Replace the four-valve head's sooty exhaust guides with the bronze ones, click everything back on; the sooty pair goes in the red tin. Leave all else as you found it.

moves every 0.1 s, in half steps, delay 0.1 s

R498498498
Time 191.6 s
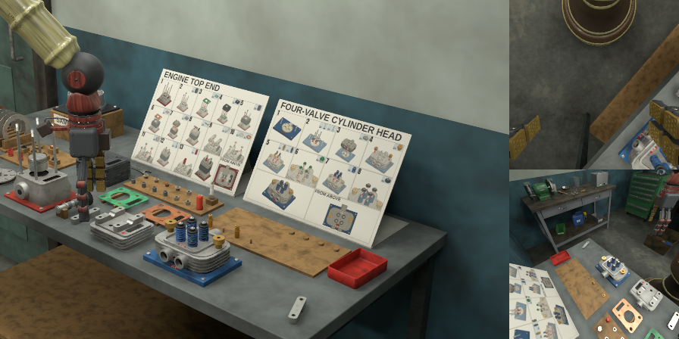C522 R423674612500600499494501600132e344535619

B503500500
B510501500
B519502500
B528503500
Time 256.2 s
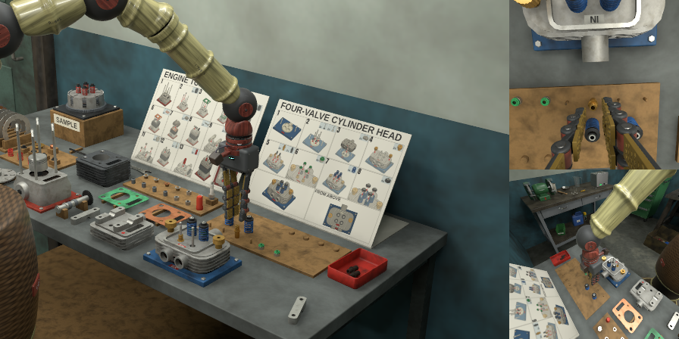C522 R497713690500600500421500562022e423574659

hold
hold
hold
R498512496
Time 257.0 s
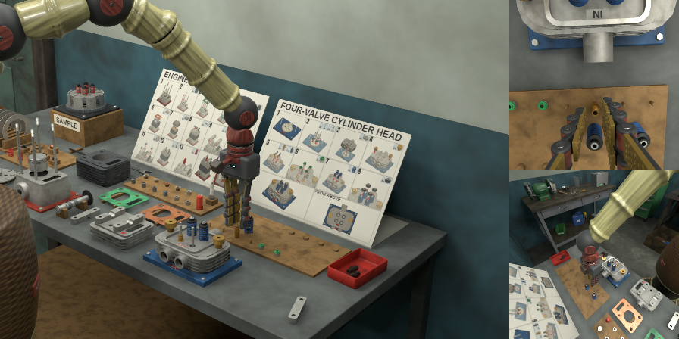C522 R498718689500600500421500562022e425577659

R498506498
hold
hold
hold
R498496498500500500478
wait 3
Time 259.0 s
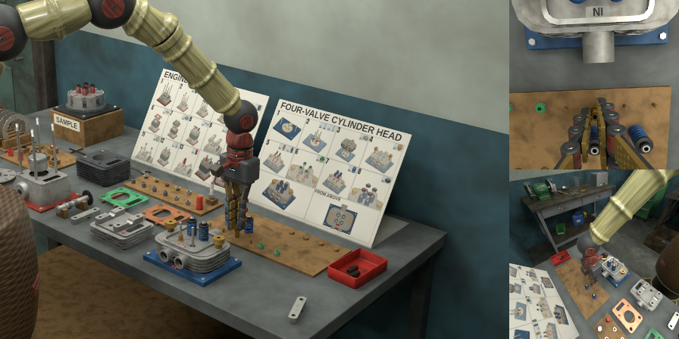C522 R498720689500600500421500562007e426578660

R498468498
R498458498
R492448492
R485440479
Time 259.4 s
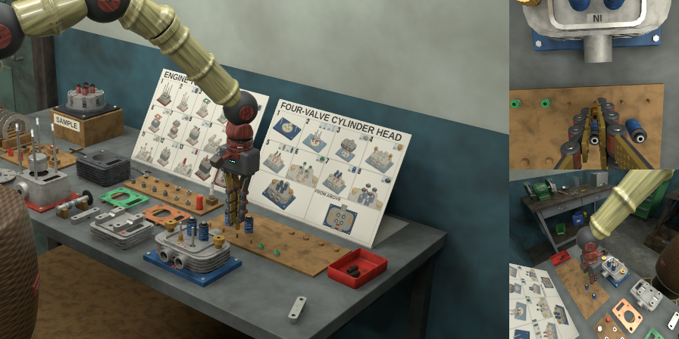C522 R498713689500600500421500562007e424575659

R471438461
R460436445
R452440432
R448444426
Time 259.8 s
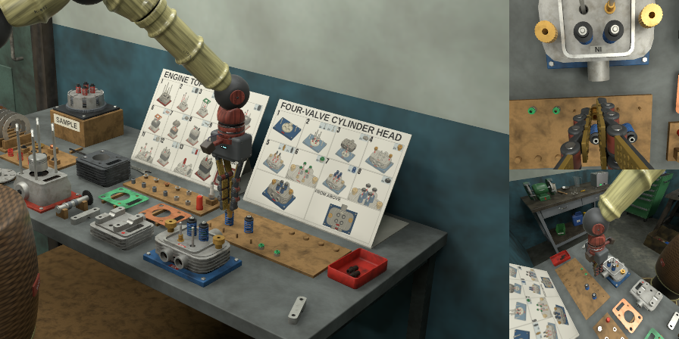C522 R492701681501600500421500562007e417565654

R446452424
R445458422
R446468424
R450476430
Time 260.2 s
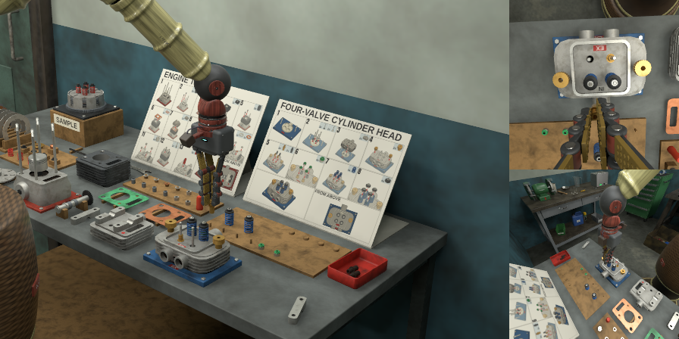C522 R481692666501600501421500562007e406554645

R460490443
R469506459
R483514473
R492508488
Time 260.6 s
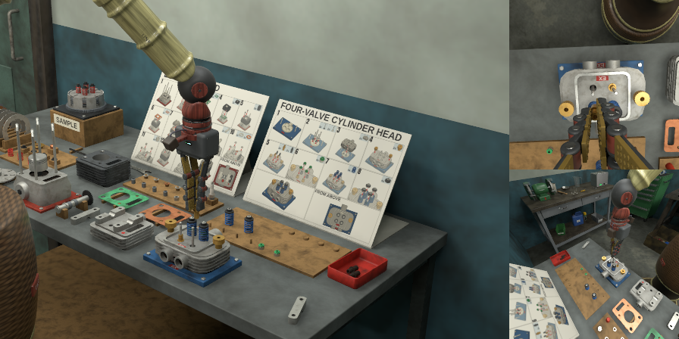C522 R474692656500600500421500562007e400549639

hold
hold
hold
hold
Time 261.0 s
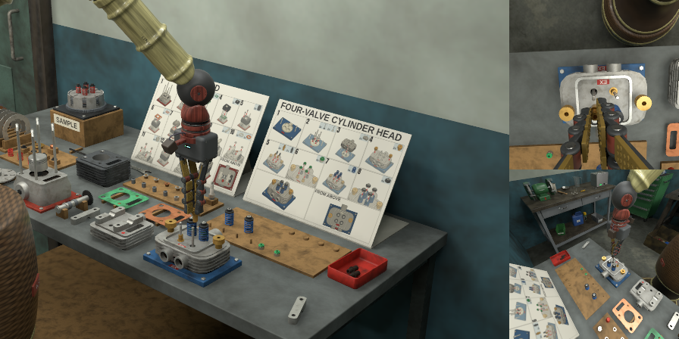C522 R474693655500600500421500562007e400549639

R494498490
R489500482
R491504484
R494506490
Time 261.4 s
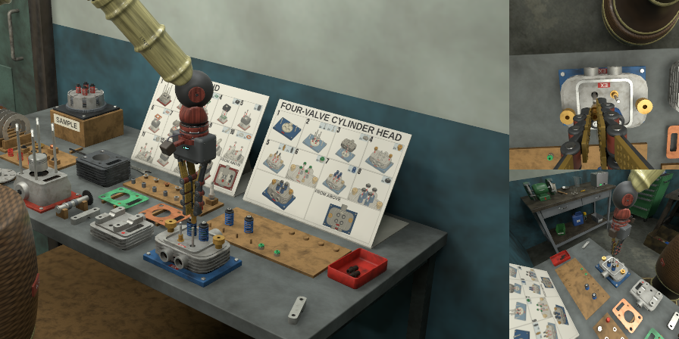C522 R473693653500600500421500562007e400549638

R498508496
R498510498
R498514500
R496516498
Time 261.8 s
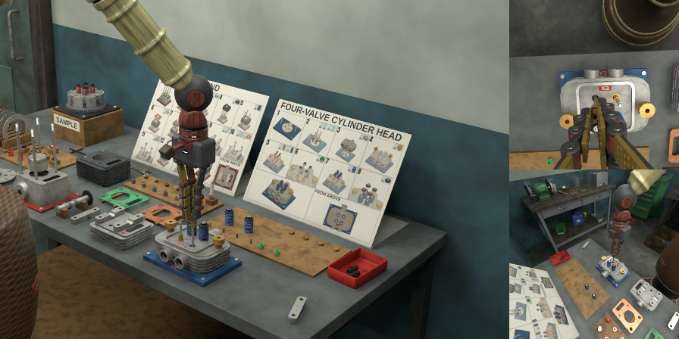C522 R473695653500600500421500562007e401550638

R498510498
hold
R498496498
hold
hold
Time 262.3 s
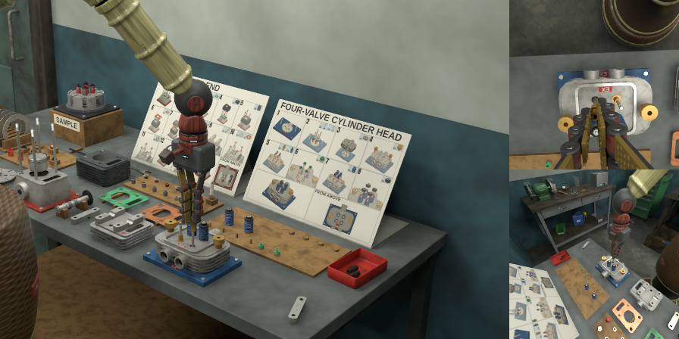C522 R472698653500600500421500562007e402551638

hold
R498512498
R498528498
R498546498e538524507
R500552500
